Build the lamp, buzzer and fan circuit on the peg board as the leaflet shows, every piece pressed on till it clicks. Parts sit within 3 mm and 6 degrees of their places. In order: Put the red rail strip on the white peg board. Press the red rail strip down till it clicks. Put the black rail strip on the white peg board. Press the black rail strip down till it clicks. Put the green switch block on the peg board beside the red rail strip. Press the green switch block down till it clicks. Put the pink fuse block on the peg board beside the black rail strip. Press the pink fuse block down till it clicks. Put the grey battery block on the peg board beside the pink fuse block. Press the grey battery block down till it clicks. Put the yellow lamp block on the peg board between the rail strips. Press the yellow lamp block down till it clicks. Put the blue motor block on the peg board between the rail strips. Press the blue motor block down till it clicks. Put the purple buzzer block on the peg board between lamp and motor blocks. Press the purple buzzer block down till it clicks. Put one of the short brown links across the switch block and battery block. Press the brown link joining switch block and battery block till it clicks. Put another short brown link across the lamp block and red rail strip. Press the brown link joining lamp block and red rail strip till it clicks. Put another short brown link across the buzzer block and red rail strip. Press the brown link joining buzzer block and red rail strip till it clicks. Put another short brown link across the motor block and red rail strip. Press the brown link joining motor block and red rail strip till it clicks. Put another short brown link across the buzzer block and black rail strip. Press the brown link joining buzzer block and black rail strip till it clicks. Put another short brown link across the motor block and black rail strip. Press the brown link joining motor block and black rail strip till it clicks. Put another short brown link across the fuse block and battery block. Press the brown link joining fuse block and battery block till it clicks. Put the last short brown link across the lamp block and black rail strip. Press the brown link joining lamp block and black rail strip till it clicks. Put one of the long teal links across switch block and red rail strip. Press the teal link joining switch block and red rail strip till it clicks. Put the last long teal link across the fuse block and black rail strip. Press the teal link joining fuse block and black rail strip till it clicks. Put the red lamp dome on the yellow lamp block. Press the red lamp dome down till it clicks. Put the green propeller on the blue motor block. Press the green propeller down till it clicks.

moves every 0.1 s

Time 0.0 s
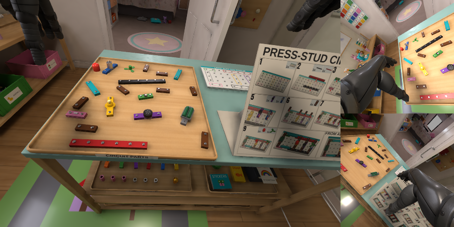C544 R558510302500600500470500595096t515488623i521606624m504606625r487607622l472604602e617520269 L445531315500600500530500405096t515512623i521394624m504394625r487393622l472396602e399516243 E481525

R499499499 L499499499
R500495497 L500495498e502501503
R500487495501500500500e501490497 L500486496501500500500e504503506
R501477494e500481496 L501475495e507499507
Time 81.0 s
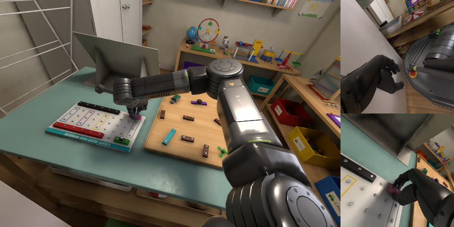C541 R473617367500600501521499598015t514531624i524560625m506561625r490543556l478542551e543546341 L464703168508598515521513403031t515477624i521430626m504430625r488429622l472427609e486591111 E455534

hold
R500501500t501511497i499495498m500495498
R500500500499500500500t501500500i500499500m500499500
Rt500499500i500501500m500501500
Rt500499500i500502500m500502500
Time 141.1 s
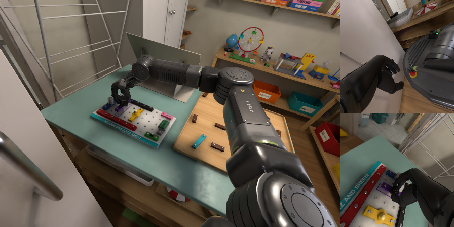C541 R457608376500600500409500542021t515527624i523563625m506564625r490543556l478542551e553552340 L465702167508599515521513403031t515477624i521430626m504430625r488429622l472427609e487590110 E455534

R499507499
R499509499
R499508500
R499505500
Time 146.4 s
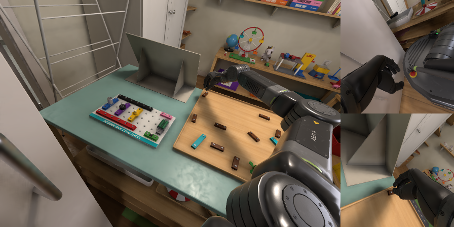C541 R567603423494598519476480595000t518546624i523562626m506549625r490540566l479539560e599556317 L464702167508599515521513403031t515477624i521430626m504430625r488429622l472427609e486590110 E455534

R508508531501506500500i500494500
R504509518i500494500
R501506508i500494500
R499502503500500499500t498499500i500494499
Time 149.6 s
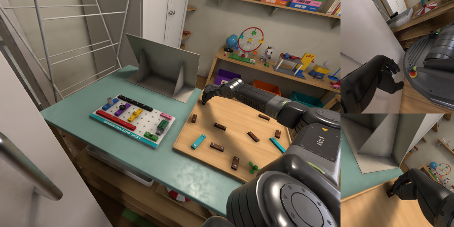C541 R565615410496598520481479596000t517545624i524555626m505549625r490541561l479540555e606558309 L464703167508599515521513403031t515477624i521430626m504430625r488429622l472427609e486591110 E455534

R499498498t499502499
R499495499
R499491500500499500500
R499487501499496500500t499496500i500501499m500505500r500500501l500500501
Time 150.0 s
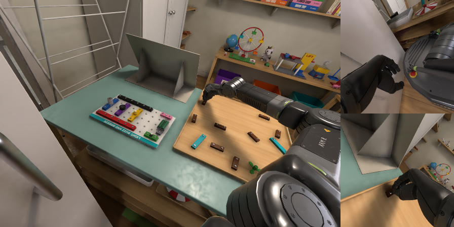C541 R565613410495598520480479596000t517545623i524555626m505549625r490541561l479540555e607558308 L464703167508599515521513403031t515477624i521430626m504430625r488429622l472427609e486591110 E455534

R499486501497491499500t499486501i500509500m501514501r500500502l500499503
R499488500495483498500t499480501i501514500m501519501r500499505l500498503
R499490499494477497500t499483501i500512500m501515501l501499503
R500492499494473497500i500507500r500500502l500500502
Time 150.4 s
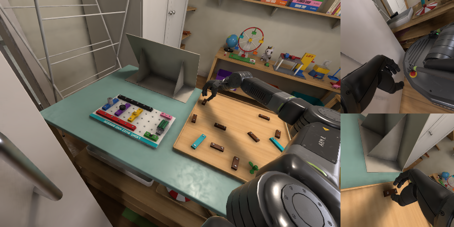C541 R565609410494599513460486591024t516528624i524567625m506567625r490540565l479539558e606557310 L464703167508599515521513403031t515477624i521430626m504430625r488429622l472427609e486591110 E455534

R499494499494471496500r500500501
R498495499494471495500l500500501
R497496500494473495500
R498497500496478496500
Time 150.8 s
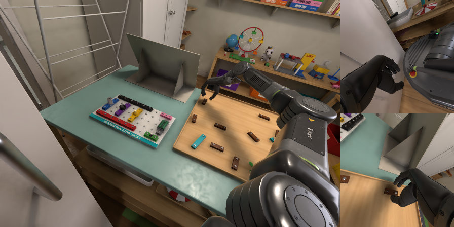C541 R565607409497600503428496569030t515524625i524569626m506569626r490540566l479539560e599556318 L464703167508599515521513403031t515477624i521430626m504430625r488429622l472427609e486591110 E455534

R498498500498483497500
R499498500499491498500
hold
hold
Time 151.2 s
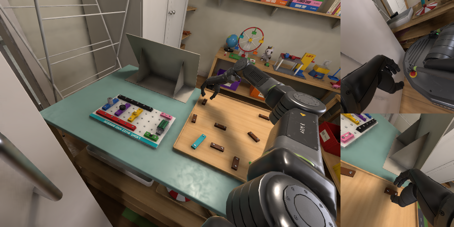C541 R565607409499600500418499557031t515524625i524569626m506569626r490540566l479539560e594555322 L464703167508599515521513403031t515477624i521430626m504430625r488429622l472427609e486591110 E455534

hold
R500504504500495499500t500502500i500498500m500499500
R501510509500491499500
R500517510500490500500
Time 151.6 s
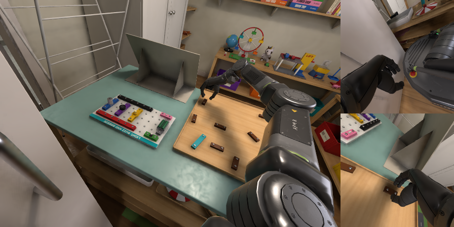C541 R566610411500600500413500550028t515525625i524568626m506569626r490540566l479539560e590555325 L464703167508599515521513403031t515477624i521430626m504430625r488429622l472427609e486591110 E455534

R500520507500492500500
R500519504500495500500
R499514501t499503500i500497500m500496500
R499508500500499500500t499505500i500494500m500494500
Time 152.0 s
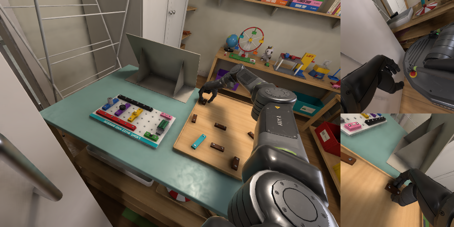C541 R566617412500600500410500545024t515527625i524566626m506566626r490540566l479539560e583557329 L464703167508599515521513403031t515477624i521430626m504430625r488429622l472427609e486591110 E455534

R499504500t500505500m500494500
Rt500505500i500494500m500494500
Rt500501500i500498500m500494500
Rt501505499i499497499m500498499
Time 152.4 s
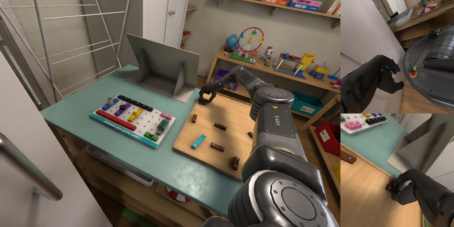C541 R566617413500600500410500544017t515529625i524561626m507561626r490540566l479539560e582558330 L464703167508599515521513403031t515477624i521430626m504430625r488429622l472427609e486591110 E455534

Rt501513496i499495498m499495497r500501498l500501498
Rt502521493i498492497m499493496r500500497l501500497
Rt502521493i499491497m499491496l501500497
Rt502521493i498489497m500490496r500500497l501501497
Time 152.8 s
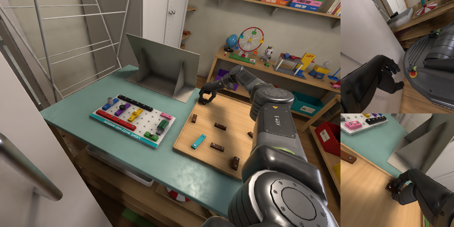C541 R566618413500600500410500544015t515531624i524561625m506561625r491540563l479539557e582558330 L464703167508599515521513403031t515477624i521430626m504430625r488429622l472427609e486591110 E455534

Rt502520493r500500497l501500498
Rl500500498
R499493499r500500497l500500498
R499482499
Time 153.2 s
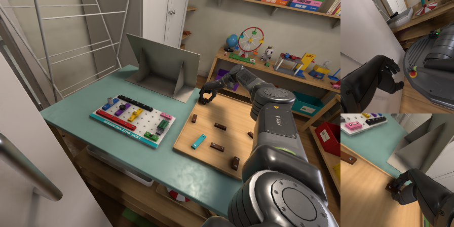C541 R566616412500600500410500544015t515531624i523561626m507561625r491540560l479540554e582558330 L464703167508599515521513403031t515477624i521430626m504430625r488429622l472427609e486591110 E455534

R494472494i499489496r499500497l500501498
R484468484
R477470476
R469479467i498490496r500501499l500501499
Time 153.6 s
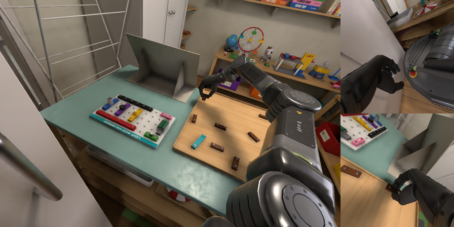C541 R559604406500600500410500544015t515531624i524561626m507561625r490540558l479541552e592555323 L464703167508599515521513403031t515477624i521430626m504430625r488429622l472427609e486591110 E455534

R462490460500499500500
R455496454e525510476 Le500500501
R452499450499498500500r500501499l500501499e519510479
R449499448e515508483
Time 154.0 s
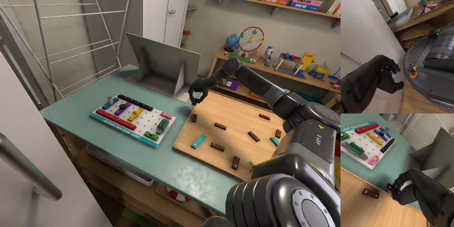C541 R542602386500600500410500543015t515531624i524561625m507561625r490541557l478542551e603558313 L464702167508599515521513403031t515477624i521430626m504430625r488429622l472427609e486590110 E455534

R450499447e511504487
R450500447499499500500r500502499e506502492
R449500447e502500497
R450500448500499500500e498498502
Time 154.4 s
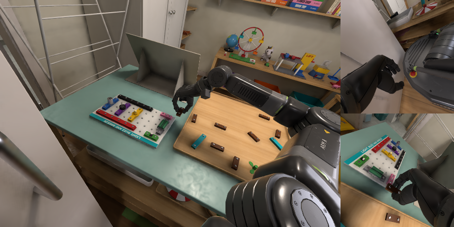C541 R524603367501600500409500542015t515531624i524561625m507561625r490543556l478542551e606559310 L464702167508599515521513403031t515477624i521430626m504430625r488429622l472427609e486590110 E455534

R451499448500498500500e494497507
R454501451e490496511
R459504458
R469509468
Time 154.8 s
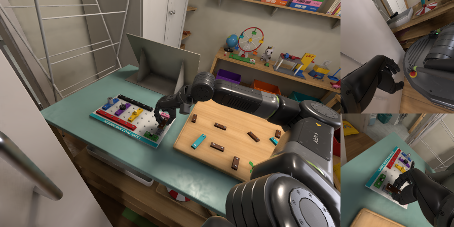C541 R504604346501600501408501540015t515531624i524561625m507561625r490543556l478542551e602557315 L464702167508599515521513403031t515477624i521430626m504430625r488429622l472427609e486591110 E455534

R482513481499500501500
R492512491
R496507498
R498502500
